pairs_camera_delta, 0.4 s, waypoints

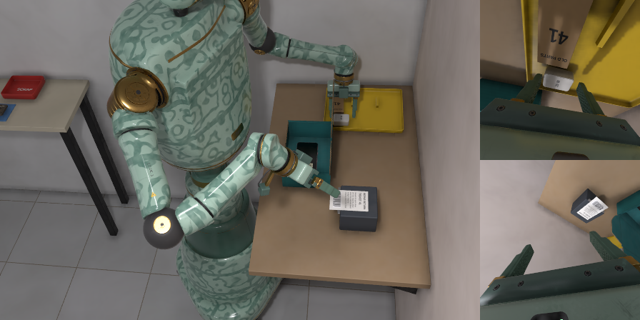R 204 62 1389, 72 41 56, -47 -31 83, 110. L 369 -166 1968, 5 88 46, 99 2 -16, 69. Base. Camera 1424, -10 -66 -74

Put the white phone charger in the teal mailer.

R: position x=+0 y=+0 z=+0 | L: position x=+0 y=+12 z=+6 rotation rx=+0.2 ry=+0.1 rz=-0.1 | base forward=+0 left=+0 turn_left=+0.0
